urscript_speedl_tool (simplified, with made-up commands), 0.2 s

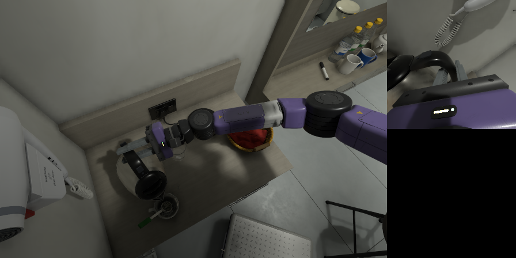R -205 572 213, -93 18 -31, -33 -78 52, 23. Camera 806, 2 88 47, 100 -2 0

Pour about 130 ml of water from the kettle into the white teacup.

speedl(in_tool([0.010, -0.006, -0.003, -0.04, 0.01, -0.10]), a=5)
rq_move(255)
